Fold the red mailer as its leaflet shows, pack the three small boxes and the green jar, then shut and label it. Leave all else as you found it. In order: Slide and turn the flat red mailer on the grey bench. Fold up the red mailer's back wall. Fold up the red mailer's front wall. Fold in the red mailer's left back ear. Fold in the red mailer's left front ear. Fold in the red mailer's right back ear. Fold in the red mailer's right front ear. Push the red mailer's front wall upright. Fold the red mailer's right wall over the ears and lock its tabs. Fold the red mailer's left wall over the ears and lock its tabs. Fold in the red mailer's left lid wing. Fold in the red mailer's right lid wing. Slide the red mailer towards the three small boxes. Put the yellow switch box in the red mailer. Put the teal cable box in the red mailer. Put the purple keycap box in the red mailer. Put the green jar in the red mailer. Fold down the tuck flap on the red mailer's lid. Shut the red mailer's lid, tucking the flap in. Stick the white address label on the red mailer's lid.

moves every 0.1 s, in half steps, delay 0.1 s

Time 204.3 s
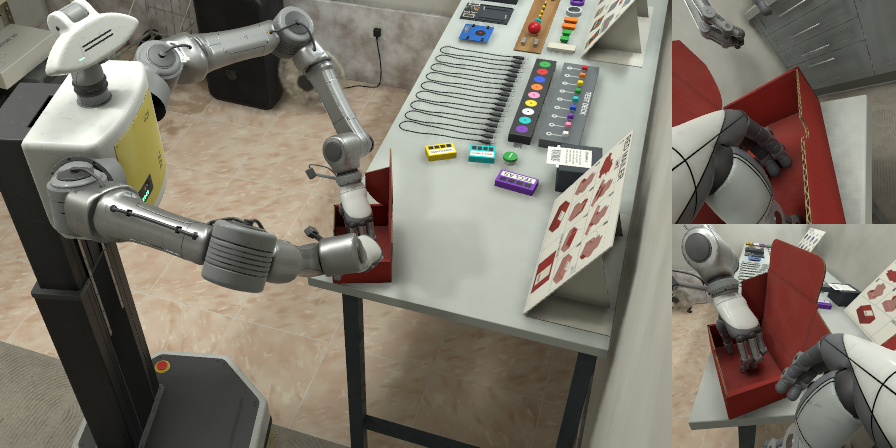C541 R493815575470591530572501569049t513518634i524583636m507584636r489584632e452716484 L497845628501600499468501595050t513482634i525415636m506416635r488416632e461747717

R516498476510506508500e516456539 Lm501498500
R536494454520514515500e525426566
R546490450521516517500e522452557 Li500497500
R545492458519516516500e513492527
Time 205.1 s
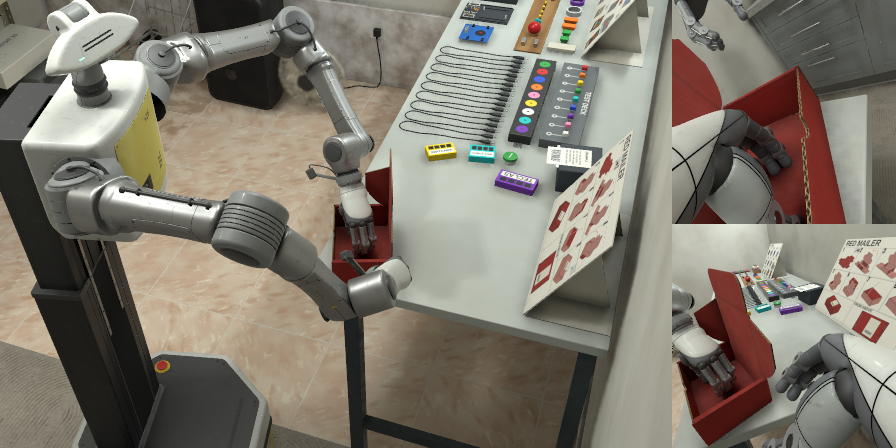C541 R510812564462572559585501553049t513518634i524583636m507584636r489584632e456712493 L497845628500600500468500595050t513482634i525416635m506416635r488416632e461747716

R545504516516514509500e509554499 Lt501489499
R544504524514514508500e505554498 Lt501489499
R545504527517518507500e505560498 Lt500492499
R545506527519520508500e502562496 Lt500494500i500504500
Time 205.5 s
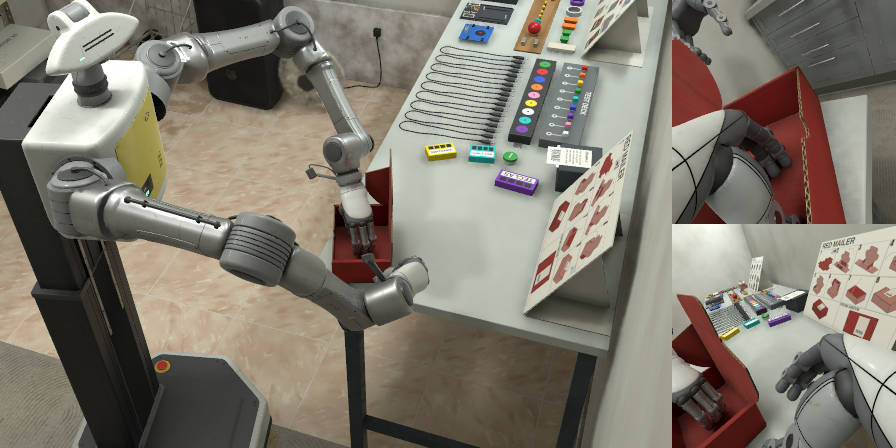C541 R519813569464563569589501545049t513518634i524583636m507584636r489584632e458724493 L497845628500600499468501595049t513482634i525416636m506418635r488416632e461747717

R542506528519520508500 Lt500495500m500499500
R539506531517518505500 Lt500496500i500503500
R534506538512516503500 Lt500497500i500502500
R527506546507512503500
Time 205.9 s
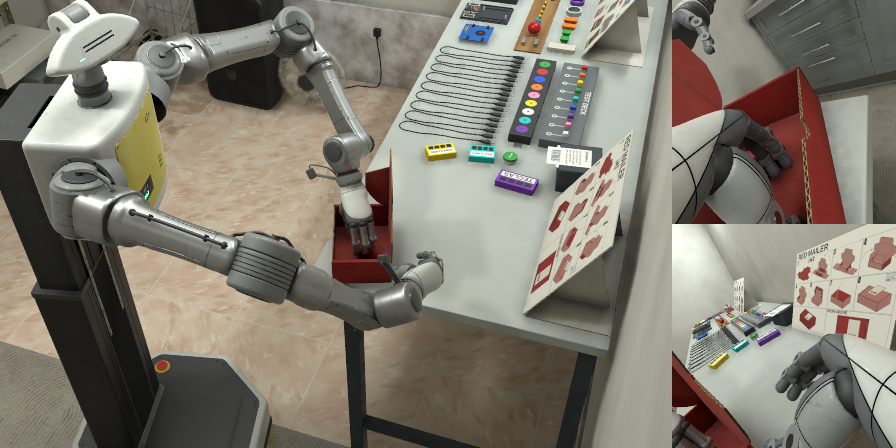C541 R528814576471552580594501534049t513518634i524583636m507584636r489584632e459734495 L497845628500600499468501595050t513483634i525416635m506417635r488416632e461747717

R511502557 Li500501500
R498500562 Lt500497500
R497498540
Lt500496500i500502500
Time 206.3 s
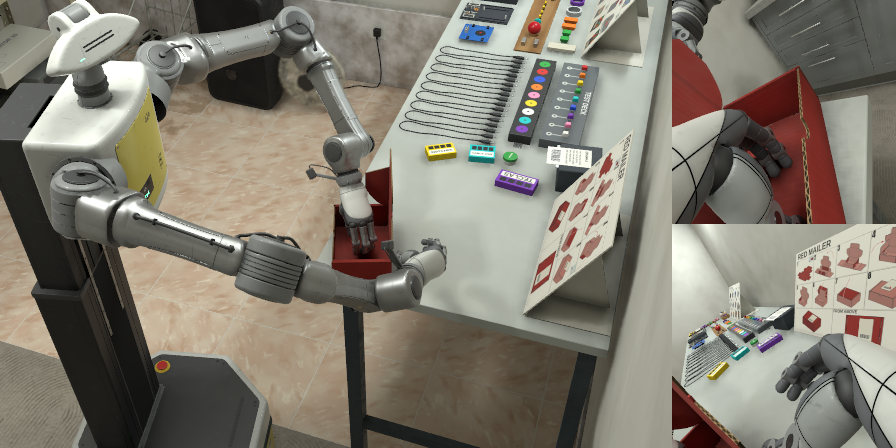C541 R529814588473551582595501531049t513518634i524583636m507584636r489584632e461738499 L497845628500600499468501595050t513482634i525416635m506417635r488416632e461747716

R498500499
Lt500496500i500503500
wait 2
R500500500
hold
R500500500
hold
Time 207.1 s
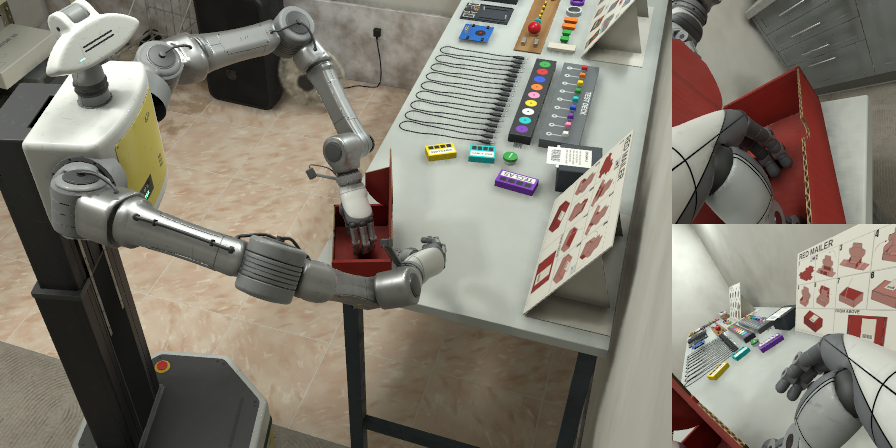C541 R530814587473551582595501531049t513518634i524583636m507584636r489584632e461738499 L497845628500600499468501595050t513482634i525416635m506417635r488416632e461747716

R500500500
hold
R482500501502504501500
R454502503502508501500
R439504512500510500500
R443500524500508500500
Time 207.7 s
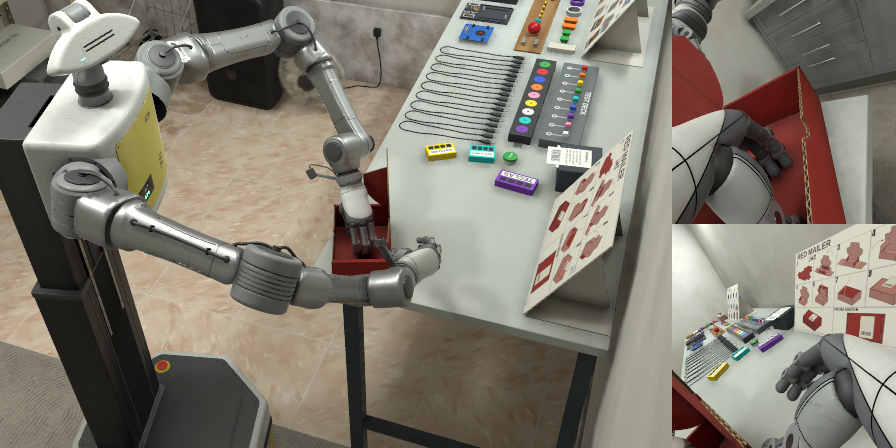C541 R522814589477550583597501526046t514521634i524583636m507584636r489584632e454746488 L497845628500600499467501595050t513482634i525416635m506417635r488416632e461747717

R452498528500508500500e412672455
R464496529501514498500t499495500
R472498536501520498500t499495500
R485500548502524501500t499495500
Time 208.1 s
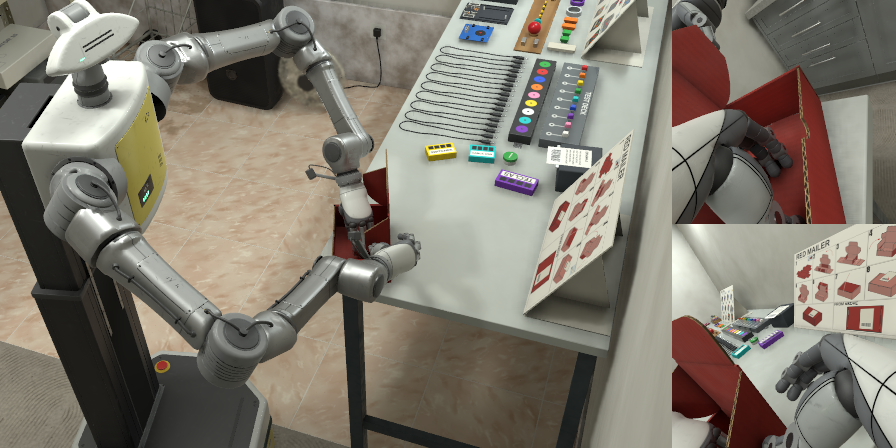C541 R514814595485551585599500517049t513518634i524583636m507584636r489584632e435782484 L497845628501600499468501595050t513482634i525416635m506417635r488416632e461747717

R497502555502530501500
R509502551503528499500
R520500545503520499500
R542500541502512501500t500501500
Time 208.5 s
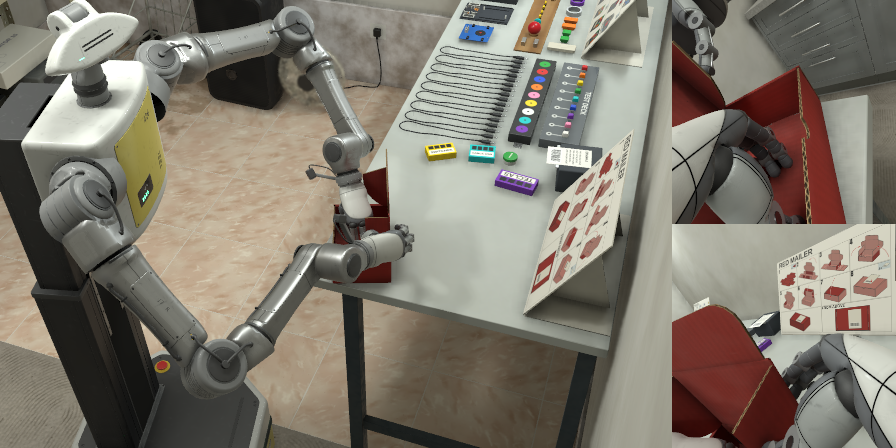C541 R516814603500551586600501500052t513515634i524583636m507584636r489584632e428802500 L497845628501600499468501595050t513482634i525416635m506417635r488416632e461747716

R562502534
R551500523501502498500t500503500
R521500511
Rt501504500
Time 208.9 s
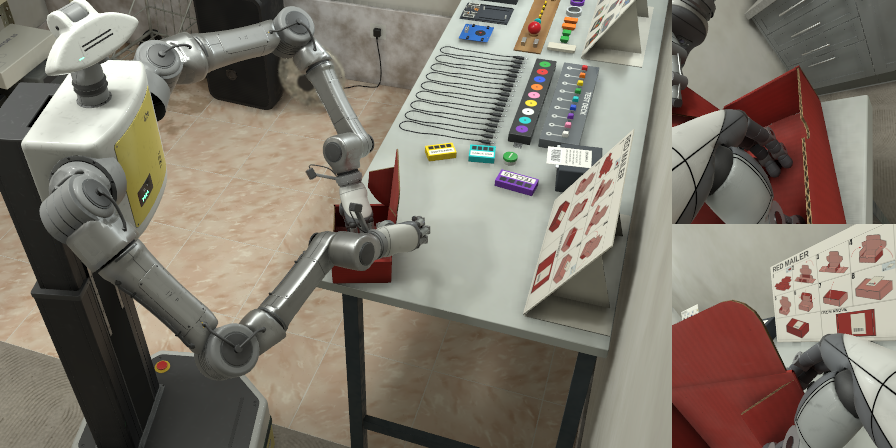C541 R526814609502550586600501497052t513515634i524583636m507584636r489584632e434800507 L497845628500600499468501595050t513482634i525416635m506417635r488416632e461747716

R500498500t501504500
Rt501504500
R476500490t501505500
R441500476
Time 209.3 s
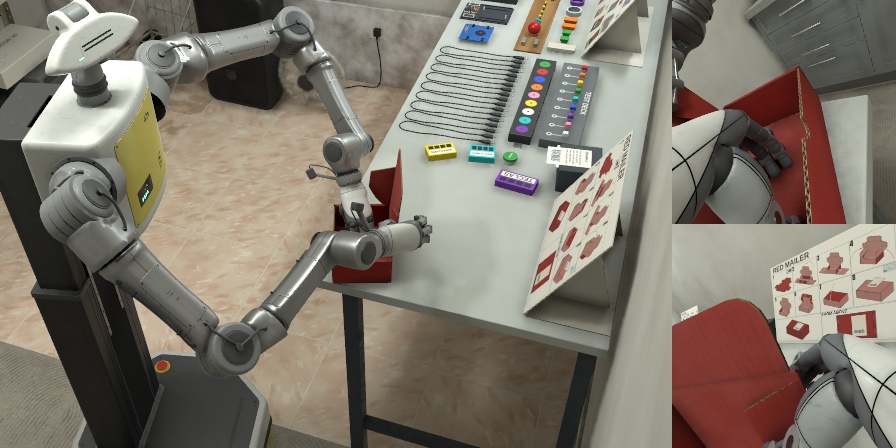C541 R524814608503550586600500497050t513517634i524583636m507584636r489584632e432801506 L497845628500600499468501595050t513482634i525416635m506417635r488416632e461747716

R437500459500490500500
R459502447500474500500e513426399
R485502427499468502500e540378387
R505502409501474503500t500499500e545356395
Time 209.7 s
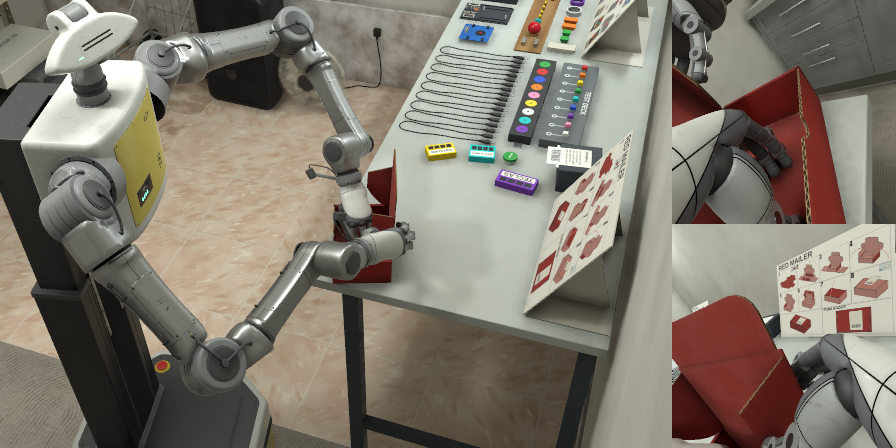C541 R514814600493551586600500508047t514520634i524583636m507584636r489584632e431791488 L497845628501600499468501595050t513482634i525416635m506417635r488416632e461747716

R505498418500480500500t500498500
R497496438498482499500
R495496455494484500500
R495494459490486498500t500499500e573310511
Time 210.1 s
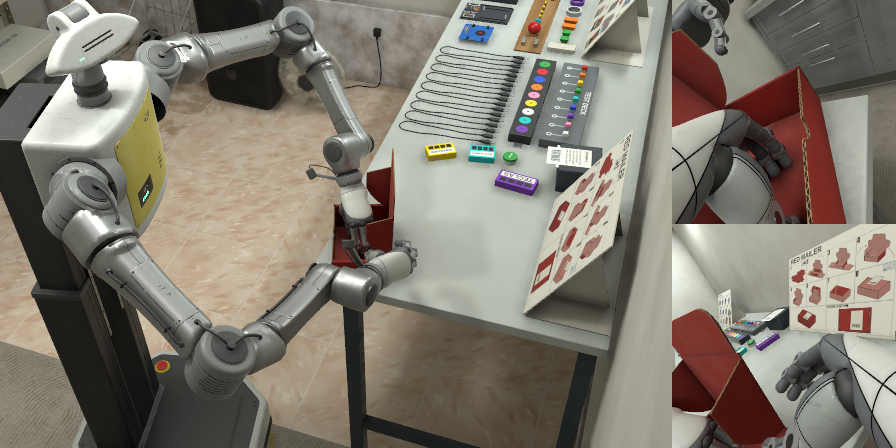C541 R513814584479551583597500525049t513519634i524583636m507584636r489584632e442758476 L497845628500600500468501595050t513483634i525416635m506417635r488416632e461747716

R492492462488484497500e560342529
R481490466486482497500e540384529
R477490471483482495500e522412520
R474490479480482492500
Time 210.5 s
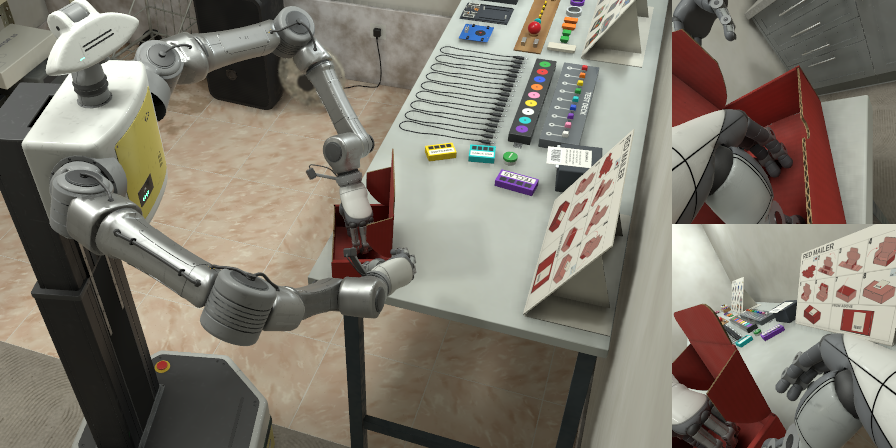C541 R511813576473558576594499534049t513518634i524583636m507584636r489584632e450732480 L497845628500600499468501595050t513482634i525416635m506417635r488416632e461747716

R469490487478482491500
R461490495476482490500
R454488503472482489500
R446488510471482486500
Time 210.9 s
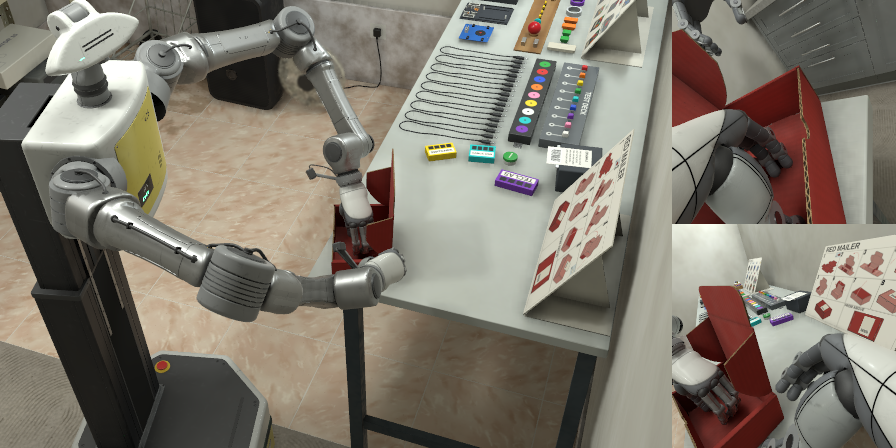C541 R503811573468573561588499547049t513518634i524583636m507584636r489584632e448723478 L497845628500600499468501595050t513483634i525416635m506417635r488416632e461747716

R452490513477484488500
R474494506
hold
hold
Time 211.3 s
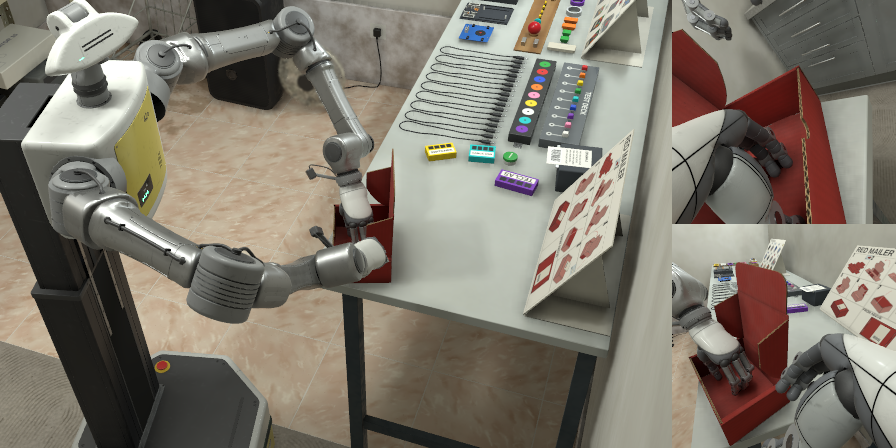C541 R495810574469582548584500554049t513518634i524583636m507584636r489584632e446722476 L497845628500600499468501595050t513482634i525416635m506417635r488416632e461747716

hold
hold
R487498505495486491500t501503500i500496500m500496500r500496500 L497488503
R477498510489474485500t501505500i500495500m500494500r500495500 L495458502
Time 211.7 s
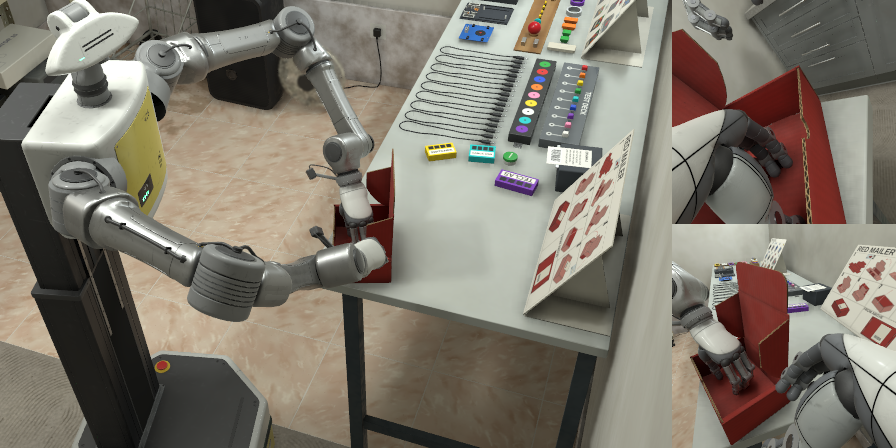C541 R495810574469582547583500555049t513518634i524583636m507584636r489584632e447720477 L497845628500600500468500595049t513481634i525416635m506417635r488416632e461746717

R471498512488470482500i500494500r500494500 L492430499t500502500i500499500
R469496511490470483500t501504500i500495500m500495500r500495500 L483418495502504501500
R475496507493478486500t500501500i500499500m500499500 L481434494
R488500502497490492500t500508499i500495499m500496499 L489470495
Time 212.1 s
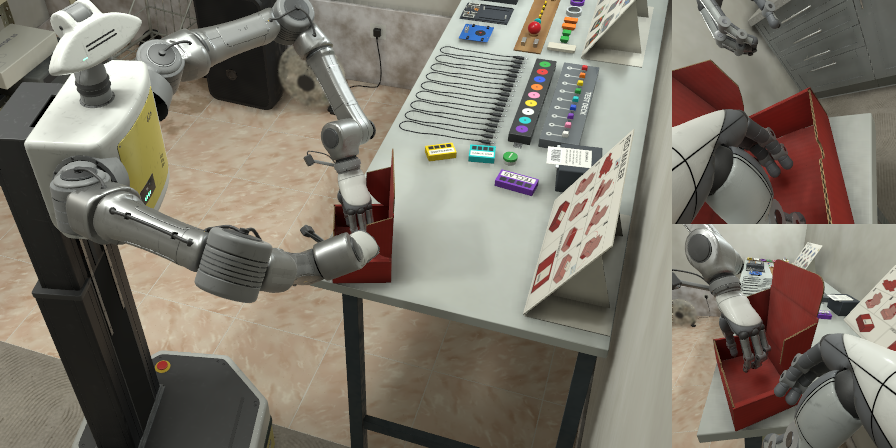C541 R490810576472590533568495573037t514523634i524576636m507577636r489577632e449714481 L495829628500600500470500595048t513481634i525417635m506417635r488416632e460734719

Rt500501500i500499500m500499500 L497494497
Rt500502500i500498500m500498500
Ri500502500m500501500
hold
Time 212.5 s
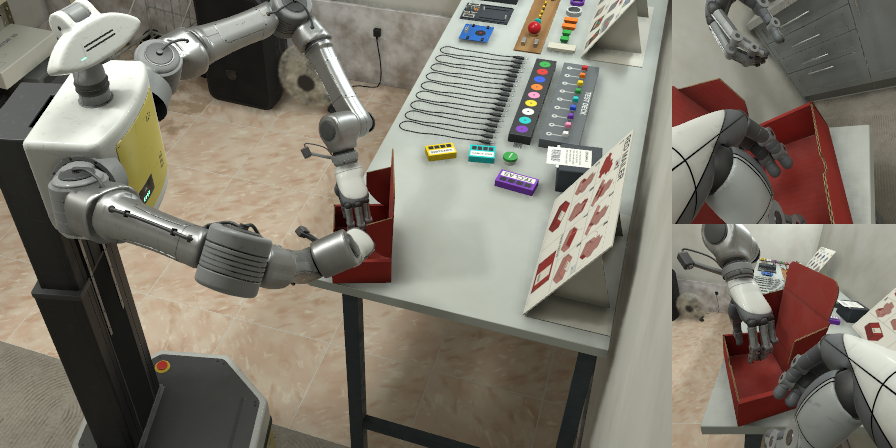C541 R490810576472591532567494574032t515526634i524575635m507575636r489576632e449714481 L495829628500600500470500595049t513482634i525417635m506417635r488416632e460734719

R494498500499498497500 L494492500
R488498504496490494500 L487474499
R482498508496482490500 L482458501502502501500
R480498511493478486500 L476456512
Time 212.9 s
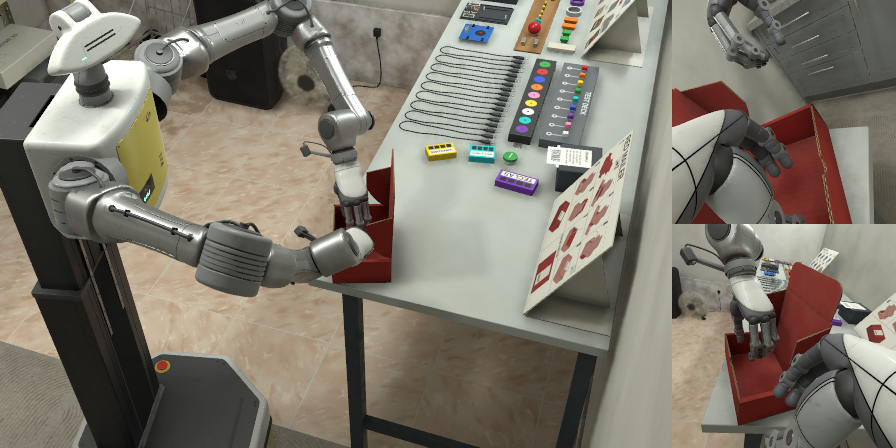C541 R488810577474592528561493579034t515526634i524576635m507576635r489576632e450713482 L493824628500600501470499595049t513482634i525417635m506417635r488416632e459730720

R480500511491476485500 L471460523
R483502510491478485500 L469466539
R485500511493478486500 L467470554
R485502511492478488500 L464478567
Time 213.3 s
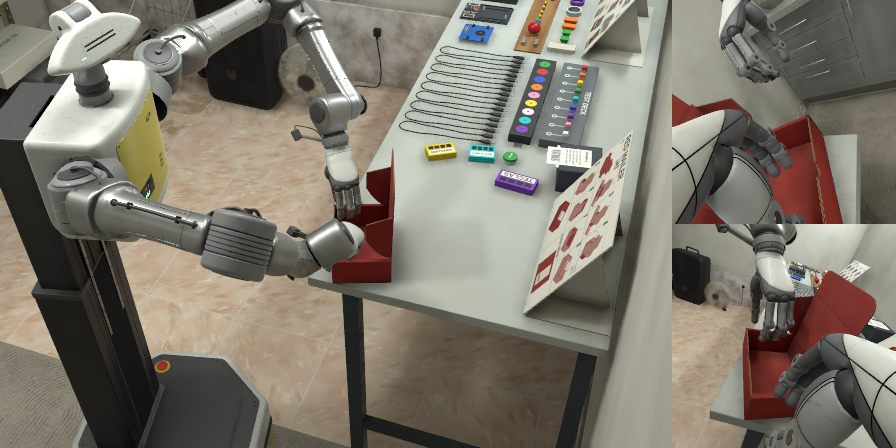C541 R485810579481596518546493589034t515526634i524576635m507576635r489576632e452709487 L487816636500600501470499596049t513482634i525417635m506417635r488416632e450724728

R487502512492480488500 L465488565
R488502513494482489500 L479494537
R490504509494482489500 L493498508
R493506508493482491500
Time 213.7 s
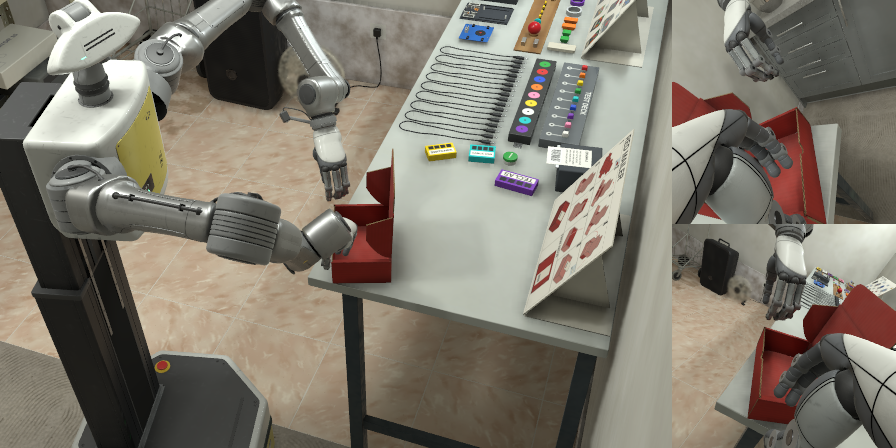C541 R483811581487598511534494594034t515526634i524576635m507576635r489576632e454707492 L482814645500600501470499596049t513482634i525417635m506417635r488416632e441723735

R495504511495484491500
R495504513495486491500
R493504512495488491500
R493506512497488492500
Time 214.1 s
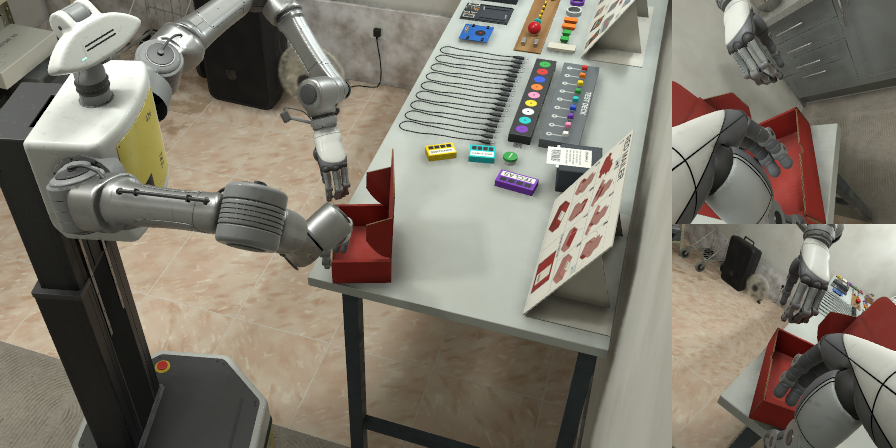C541 R482813584493600505521497598034t515526634i524576635m507576635r489576632e457705497 L482815645499600501470499596049t513482634i525417635m506417635r488416632e441723735

R495506513496488494500
R499506513496490494500
R498508514498492495500
R498508514498494495500
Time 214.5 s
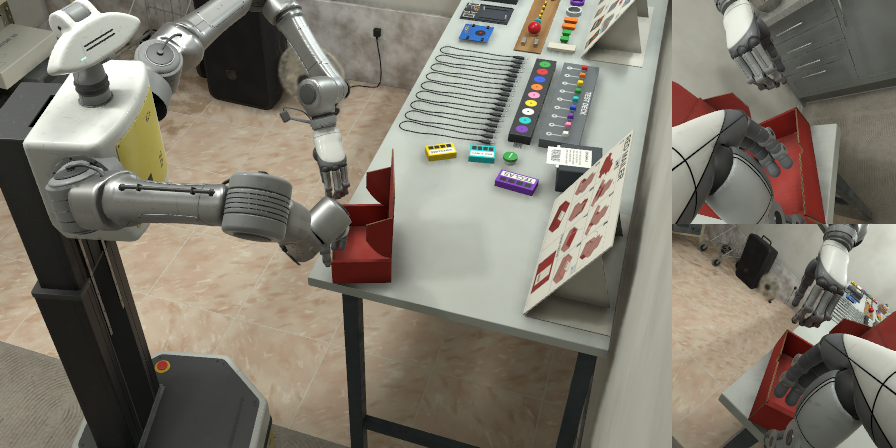C541 R482815587497600502513499599034t515526634i524576635m507576635r489576632e459705501 L482815645499600501470499596049t513482634i525417635m506417635r488416632e441723735

R498508514498494495500
R500508515
R502510516499496497500
R501510518
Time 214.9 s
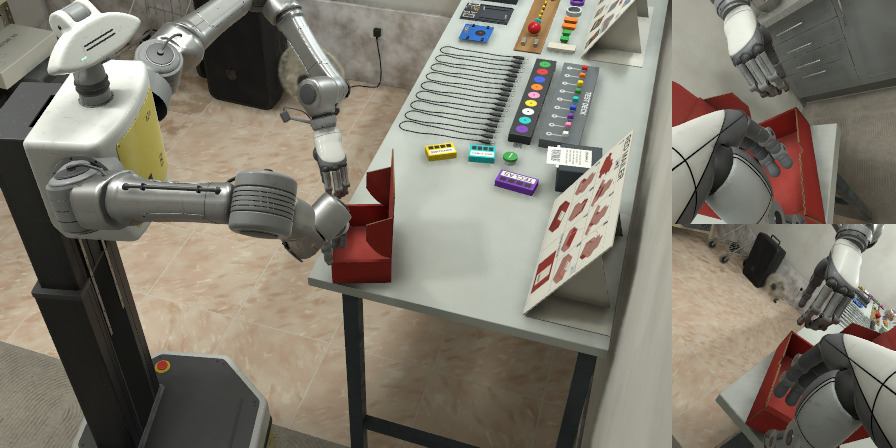C541 R483817591500600500509500600034t515526634i524576635m507576635r489576632e461707505 L482815645499600501470499596049t513482634i525417635m506417635r488416632e441723735

R504514521
R516528530
R523534533
R514520519
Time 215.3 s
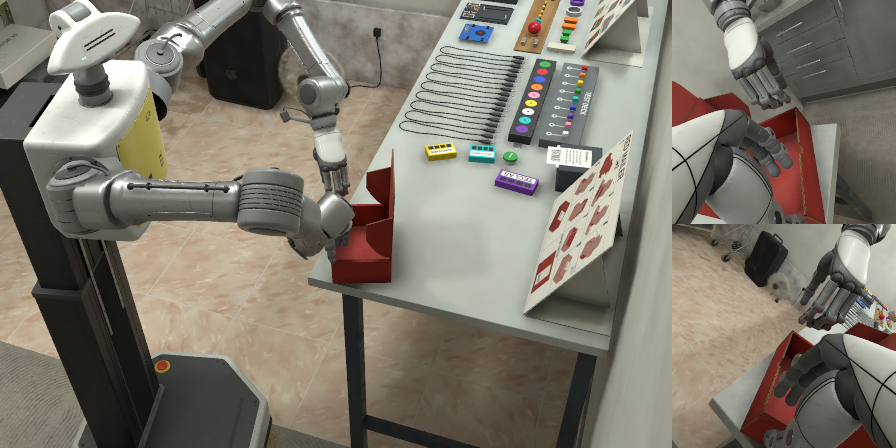C541 R486822596500600500509500600034t515526634i524576635m507576635r489576632e464713512 L482815645499600501470499596049t513482634i525417635m506417635r488416632e441723735

R502502505
hold
hold
hold
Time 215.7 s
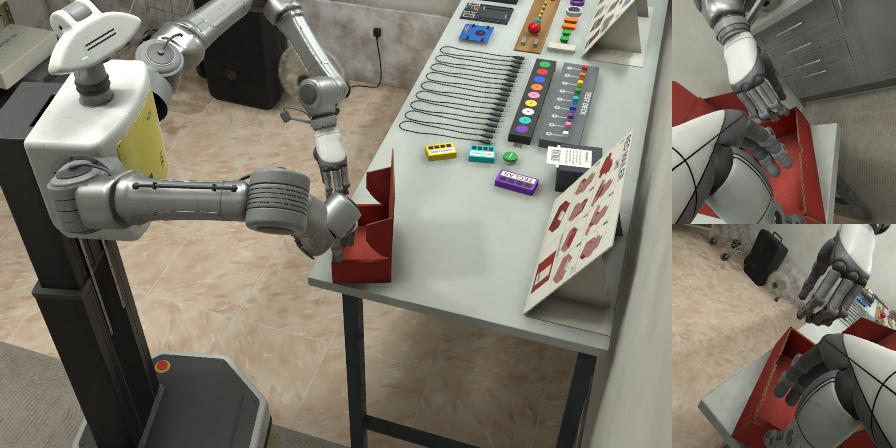C541 R487823598500600500509500600034t515526634i524576635m507576635r489576632e465713513 L482815645499600501470499596049t513482634i525417635m506417635r488416632e441723735

hold
R497500497 L500500500
hold
L496498498
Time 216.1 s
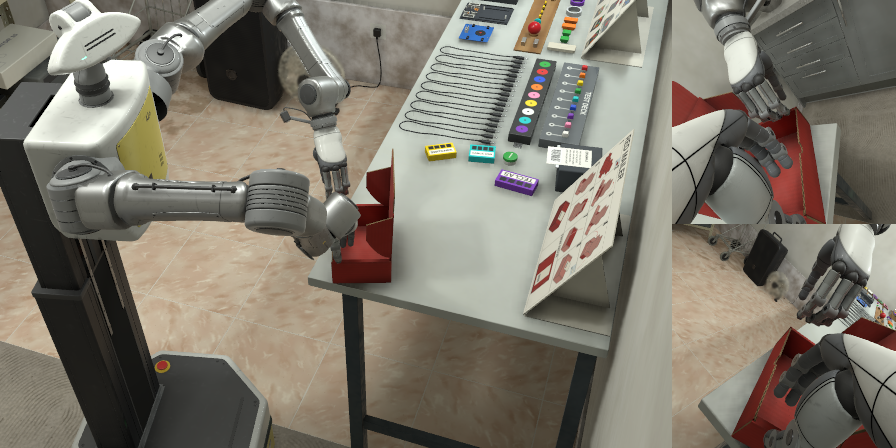C541 R487823598500600500509500600034t515526634i524576635m507576635r489576632e465713512 L482815645499600501470499596049t513482634i525417635m506417635r488416632e441723735

R497498497
hold
hold
R501516498500498500500
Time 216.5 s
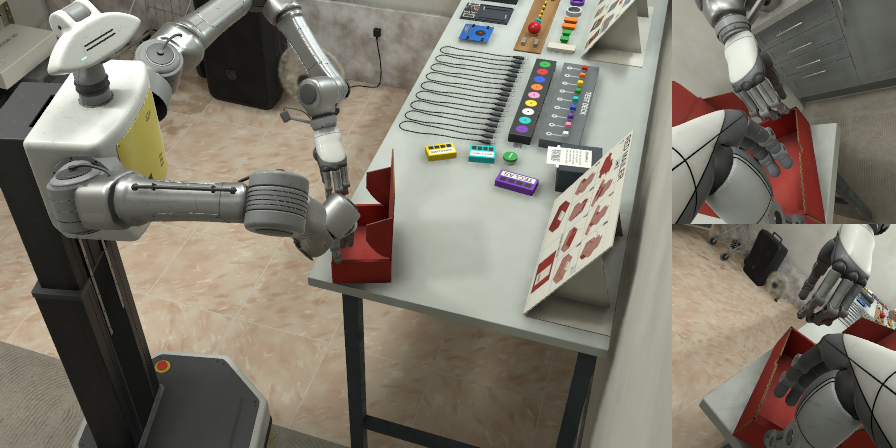C541 R487823598500600500509500600034t515526634i524576635m507576635r489576632e464713512 L482815645499600501470499596049t513482634i525417635m506417635r488416632e441723735

R504538500500496500500
R504548500
R500546500
R496540498
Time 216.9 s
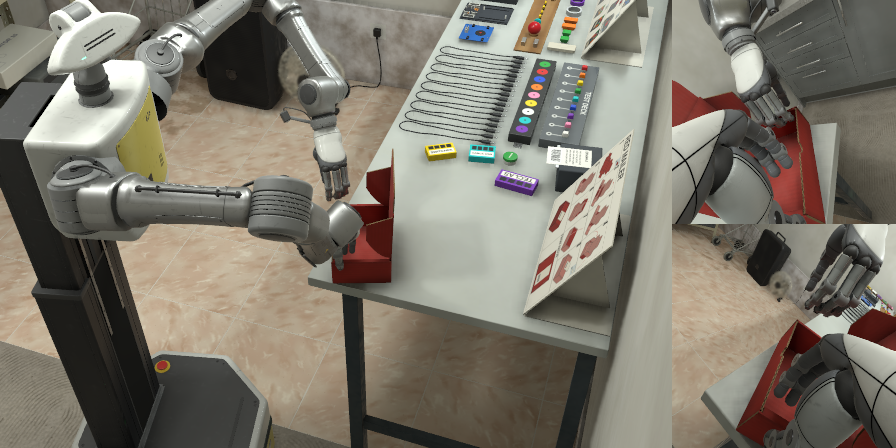C541 R488832598500600500507500600034t515526634i524576635m507576635r489576632e466722514 L482815645499600501470499596049t513482634i525417635m506417635r488416632e441723735

R496534498
R498520499
R496506498
hold
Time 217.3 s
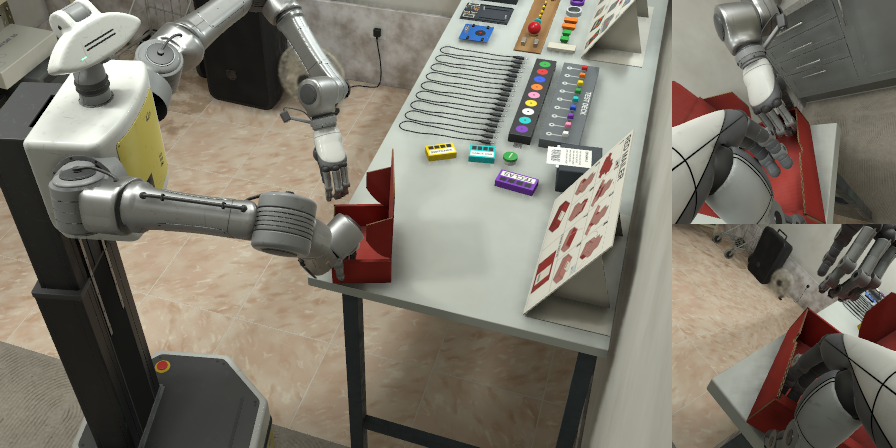C541 R488838598500600500507500600034t515526634i524576635m507576635r489576632e466727513 L482815645499600501470499596049t513482634i525417635m506417635r488416632e441723735

hold
Rm500499500r500498500
Rt501504500i500497500m500496500r500495500
Ri500496500m500495500r500494500
Rt501504500m500495500r500494500
